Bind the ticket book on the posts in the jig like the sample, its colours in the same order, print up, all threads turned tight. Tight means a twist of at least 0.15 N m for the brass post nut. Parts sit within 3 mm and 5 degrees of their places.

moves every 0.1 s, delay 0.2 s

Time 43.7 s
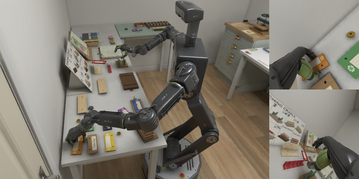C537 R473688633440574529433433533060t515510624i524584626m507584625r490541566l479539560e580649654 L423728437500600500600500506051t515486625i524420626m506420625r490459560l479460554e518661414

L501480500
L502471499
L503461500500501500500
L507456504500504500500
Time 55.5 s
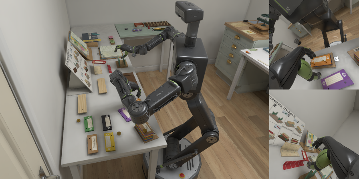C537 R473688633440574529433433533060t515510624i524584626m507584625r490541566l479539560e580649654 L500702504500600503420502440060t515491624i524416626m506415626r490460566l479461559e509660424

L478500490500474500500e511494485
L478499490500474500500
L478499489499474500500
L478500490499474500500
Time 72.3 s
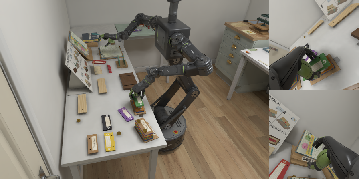C537 R431688690433574505426433506060t515510624i524584626m507584625r490541566l479539560e523649749 L509712517496600496598505520051t515487625i524422625m506421625r490458559l479460553e601637495

L501501499
L501500498
L501500499500500499500
L500500500501500496500
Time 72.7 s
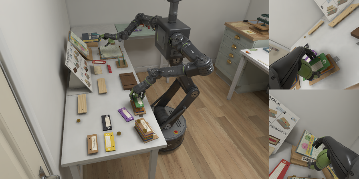C537 R431688690433574505426433506060t515510624i524584626m507584625r490541566l479539560e523649749 L510713517494600496598507520051t515487625i524422625m506421625r490458559l479460553e601637495

L499501501502500494500
L499506501501500495500
L500511501
L501513501
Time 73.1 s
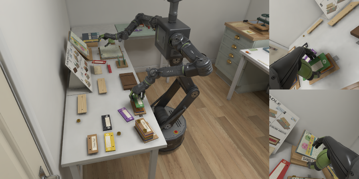C537 R431688690433574505426433506060t515510624i524584626m507584625r490541566l479539560e523649749 L510715517500600498598500520051t515487625i524422625m506421625r490458559l479460553e599639494

L501512501
L501508501
L500504500t501495499i499502500m500502500
L500501500t500498500i500501500m500501500
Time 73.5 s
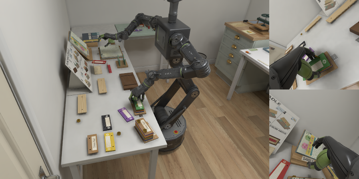C537 R431688690433574505426433506060t515510624i524584626m507584625r490541566l479539560e523649749 L509720517501600497598499520051t515487625i524422625m506421625r490458559l479460553e598641494

L501500500t500501500i500499500m500499500
Lt500503500i500497500m500497500
Lt500504500i500495500m500496500
hold
Lt500501500m500497500r500501503l500501502
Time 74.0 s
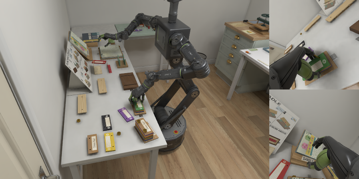C537 R431688690433574505426433506060t515510624i524584626m507584625r490541566l479539560e523649749 L509721517501600497598499520054t515489625i524420625m506420625r490458559l479460553e597641494

Lr500502503l500501504
Lr500502504
Lr500501503l500500503
hold
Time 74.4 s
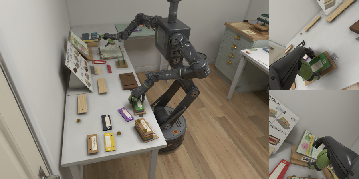C537 R431688690433574505426433506060t515510624i524584626m507584625r490541566l479539560e523649749 L509721517501600497598499520060t515491625i524416625m506416625r490460561l478461556e597641494

Lr500500502l501500502
hold
R501499500500499499500 L501497500r500499502
R500500499500495496500 L501489500l500500501
R499502499501491491500 L501479501
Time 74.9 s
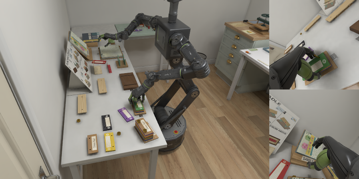C537 R431688690433574505426433506060t515510624i524584626m507584625r490541566l479539560e523649749 L509721517501600497598499520060t514491625i524416625m506416625r490461565l479461559e597641494

R498504498502486486500 L502469501
R498505496502482483500 L501463501500500501500
R497504496502481483500 L496464498499498503500
R497503495503482484500 L490468496498496506500
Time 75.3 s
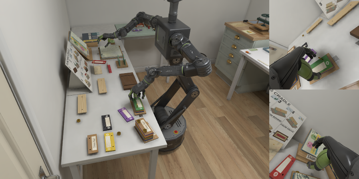C537 R430690689446584497416446492060t515510624i524584626m507584625r490541566l479539560e525646750 L510711517501600497598500520060t514491625i524416625m506416625r490460566l479461560e600638494

R497504494505482485500 L484476493497495510500
R497505493506482485500 L480484491497494512500
R497505493507482484500 L477488490497493513500
R497505493509481484500 L476488490496492515500
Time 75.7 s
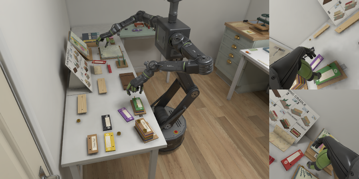C537 R429692686469595490412468466060t515510624i524584626m507584625r490541566l479539560e523643750 L504699514490599494596511526060t514491625i524416625m506416625r490460566l479461560e602636495

R497506492509478485500 L475488490495492516500
R498506490508476488500 L476488490495492515500
R499506490506474492500 L477488490494492515500
R499507490504473496500 L480489491494493515500
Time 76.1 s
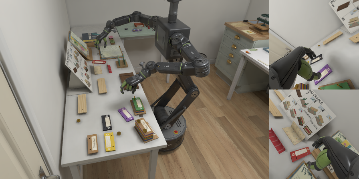C537 R428695683494600496421493439060t515510624i524584626m507584625r490541566l479539560e514643744 L492694510470594486588533535060t514491625i524416625m506416625r490460566l479461560e597639494

R499508491502473499500 L482490493493494515500
R499509491501472500500e483505482 L482490493492494515500
R499509491500472500500 L483492494493494514500
R498509491500472501500 L486493495494495512500e485511500
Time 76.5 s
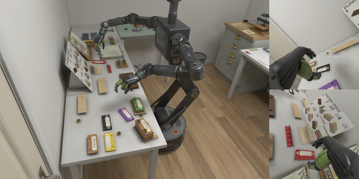C537 R428699679500600500451500413060t515510624i524584626m507584625r490541566l479539560e504646737 L482690506453584474575554539060t514491625i524416625m506416625r490460566l479461560e591644493

R499516493500477501500 L491495497496497508500
R500527495500485500500 L497496499
R501533498500493500500
R501528500
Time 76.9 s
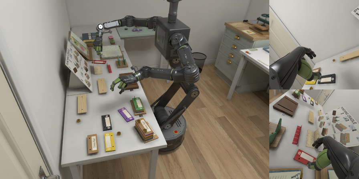C537 R426705675500600500485500401060t515510624i524584626m507584625r490541566l479539560e497649728 L476687504443574466563567539060t515491625i524416625m506416625r490460566l479461560e585649494

R501518501
R501508501
hold
R501499500
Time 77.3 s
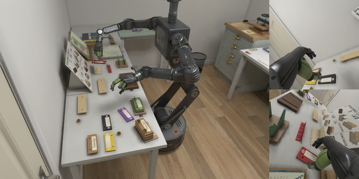C537 R426716675500600500489500401060t515510624i524584626m507584625r490541566l479539560e495655724 L476687504443574466563567539060t514491625i524416625m506416625r490460566l479461560e585649494

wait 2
R500508500
R500518499501501500500
R500521499
R500517500
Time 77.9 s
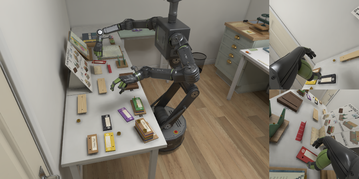C537 R426719675500600500489500401060t515510624i524584626m507584625r490541566l479539560e495657723 L476687504443574466563567539060t514491625i524416625m506416625r490460566l479461560e585649494

R501512501
R502508500
R502506500
R501504500
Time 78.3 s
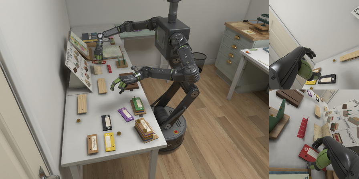C537 R426726675500600501488501401060t515510624i524584626m507584625r490541566l479539560e494659721 L476687504443575466563567539060t514491625i524416625m506416625r490460566l479461560e585649494

R500503501
hold
hold
Rt500506500i500495500m500495500
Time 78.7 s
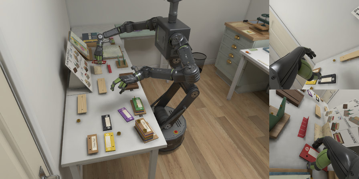C537 R426727675500600500488500401060t515509624i524584626m507584625r490541566l479539560e494660720 L476687504443574466563567539060t514491625i524416625m506416625r490460566l479461560e585649494

hold
hold
Rt500505500i499495500m500495500
Rt500499500i499495500
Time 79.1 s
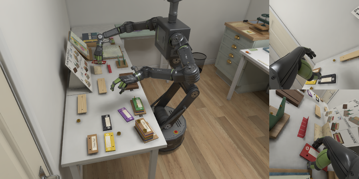C537 R426727674500600500488500401055t515512624i525583626m507581625r490541566l479539560e494660720 L476687504443574466563567539060t514491625i524416625m506416625r490460566l479461560e585649494

Rt500499500i499495500m500501500
Ri499495500
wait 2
Ri500495500
Rt500502500i500499500m500499500
Rt500507500i499497500m499497500r500500498l500501498
Rr500500497l500500497
Rr500500497
Ri500495499m500497499r500500497l501500497
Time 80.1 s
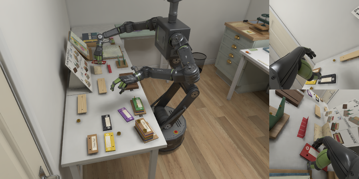C537 R426727674500600500488500401053t515513625i524581626m507580625r490541565l479539559e494660720 L476687504443574466563567539060t514491625i524416625m506416625r490460566l479461560e585649494

Rr500500497
Rm500496500
R501502502t500505499m500497500r500501498l500501499
R501498501
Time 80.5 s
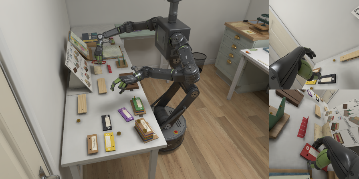C537 R426727674500600500488500401051t515514625i524580625m506579625r490540561l479539555e494660720 L476687504443574466563567539060t514491625i524416625m506416625r490460566l479461560e585649494

R501494501
R501487500e499491503
R501480500
R502471501
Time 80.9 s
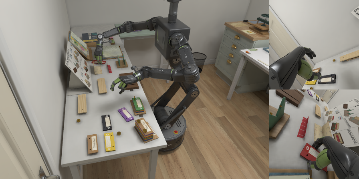C537 R426726674500600501488501401051t515513624i524579625m506579625r490541560l479540554e494660720 L476687504443575466563567539060t514491625i524416625m506416625r490460566l479461560e585649494

R503463501
R506458498500497500500
R512460493500492500500
R524470484500485499500
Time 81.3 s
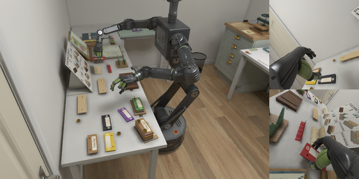C537 R426715674500600501488501401051t515513624i524579625m506579625r490541560l479540554e495654724 L476687504443574466563567539060t514491625i524416625m506416625r490460566l479461560e585649494

R535483475500478499500e499493500
R539493472500475500500e497496497
R540498472500474500500
R540501471500474499500
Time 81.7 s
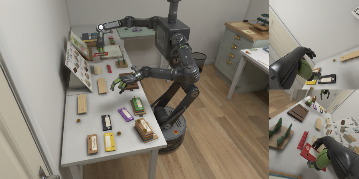C537 R435702668500600501509501400051t515513624i524579625m506579625r490541559l479540554e495649726 L476687504443574466563567539060t514491625i524416625m506416625r490460566l479461560e585649494

R541501471500474499500
R541500472500474499500
R541500472500474499500e490503483
R540501472500474499500e489501481
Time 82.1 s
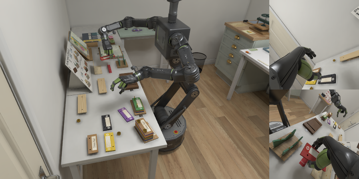C537 R452702654500600501547501412051t515513624i524579625m506579625r490541559l479540554e493650723 L476687504443575466563567539060t514491625i524416625m506416625r490460566l479461560e585649494

R540500471499474500500
R540500472499475500500
R540500472500474499500
R540500472500474499500
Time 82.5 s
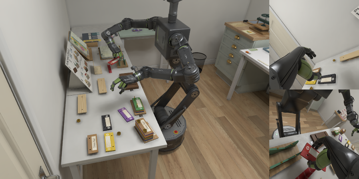C537 R469703641500600501577501436051t515513624i524579625m506579625r490541559l479540554e489651715 L476687504443575466563567539060t514491625i524416625m506416625r490460566l479461560e585650494

R539500472500475499500
R539500472500474500500e490502462
R540500472500474500500e491501458
R540500472499475499500e494503456
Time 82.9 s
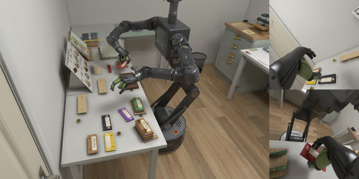C537 R486703628500600501596500470051t515513624i524579625m506579625r490541559l479540554e484654702 L476687504443574466563567539060t514491625i524416625m506416625r490460566l479461560e585650494

R538501474499475499500e497504454
R532500479500479500500
R524500484500485500500
R513499492499492500500
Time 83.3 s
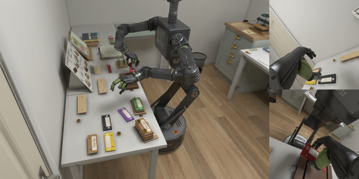C537 R503704615500600500600500509051t515513624i524579625m506579625r490541559l479540554e481655683 L476687503443574466563567539060t514491625i524416625m506416625r490460566l479461560e585649494

hold
hold
hold
Rt499506500i499497500l500501499
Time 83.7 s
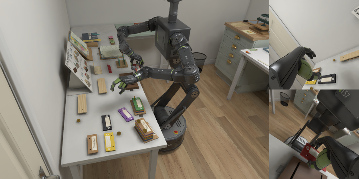C537 R509704610500600501597500524051t515513624i524579625m506579625r490541559l479540554e481655674 L476687503443575466563567539060t514491625i524416625m506416625r490460566l479461560e585649494

hold
B500502500
B501507500
B501514500
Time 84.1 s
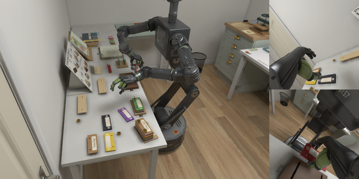C537 R509704611500600500597500524051t514514624i523579625m506579625r490541559l479541553e481655675 L476687503443574466563567539060t514491625i524416625m506416625r490460566l479461560e585649494

B502521499
R501499498501500500500 B503529499
B504536499
B504541499
